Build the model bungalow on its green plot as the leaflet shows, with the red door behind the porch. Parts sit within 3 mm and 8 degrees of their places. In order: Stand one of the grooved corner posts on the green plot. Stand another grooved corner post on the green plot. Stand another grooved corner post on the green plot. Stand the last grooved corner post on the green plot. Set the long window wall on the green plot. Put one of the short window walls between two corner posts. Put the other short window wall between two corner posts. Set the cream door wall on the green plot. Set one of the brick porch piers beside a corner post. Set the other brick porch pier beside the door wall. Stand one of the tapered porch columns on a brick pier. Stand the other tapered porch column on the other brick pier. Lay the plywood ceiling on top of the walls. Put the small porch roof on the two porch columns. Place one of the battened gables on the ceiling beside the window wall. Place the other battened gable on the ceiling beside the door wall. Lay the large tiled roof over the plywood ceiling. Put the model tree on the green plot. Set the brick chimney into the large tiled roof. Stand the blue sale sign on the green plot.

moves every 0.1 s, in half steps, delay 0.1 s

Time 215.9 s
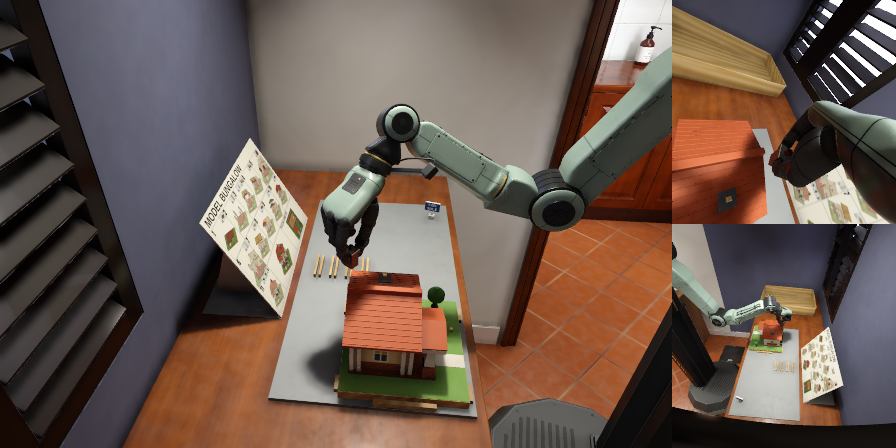C535 R504644432496600496423494437005t519540648i522573650m508554576r487551568e604624446

R527502506500536500500
R525502507502536499500
R525502507502536499500
R526502505500538500500
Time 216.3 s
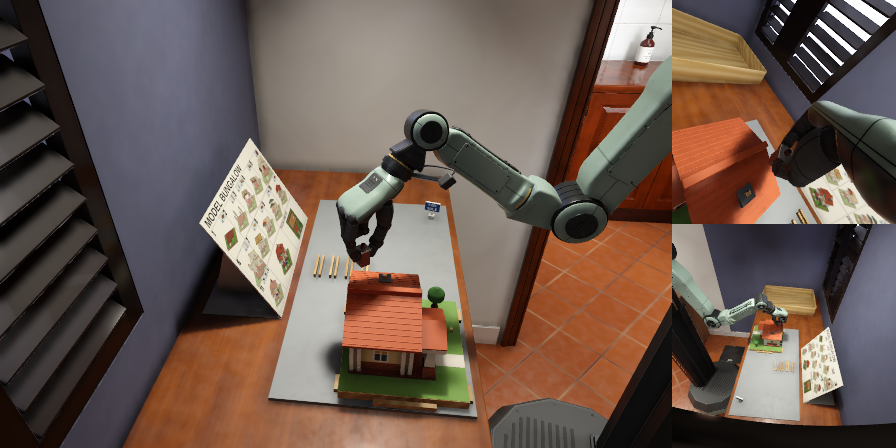C535 R510644434495600498408494461005t519540648i522573650m508554576r487551568e614629443

R526502505500538500500
R527502506502536499500
R527502506502536499500
R525504505500536500500
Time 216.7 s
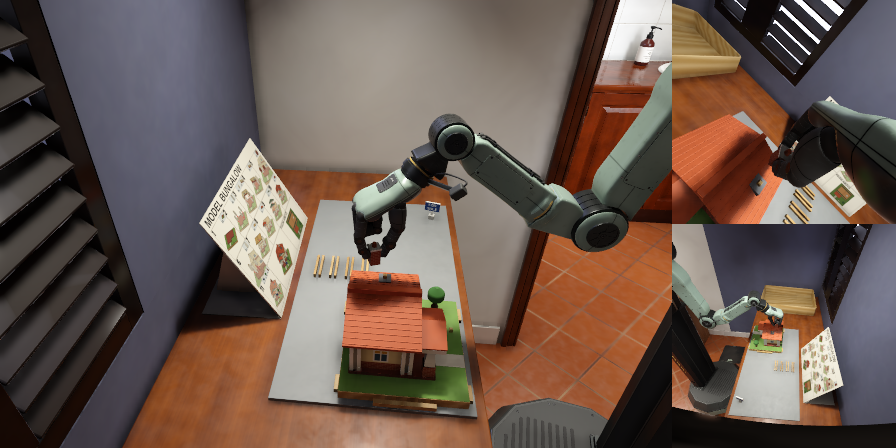C535 R516644435494600499401494489005t519540648i522573650m508554576r487551568e623632440

R523514506500532500500
R520524504500528500500
R514530504502518499500t503514496i501485495
R504532501
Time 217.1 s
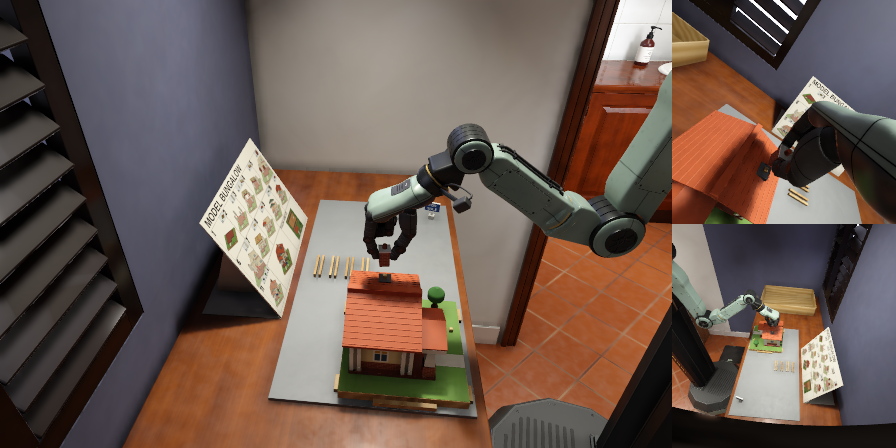C535 R521647437494600500401494515005t519540648i522573650m508554576r487551568e630634438

R500522500
R500508500
hold
hold
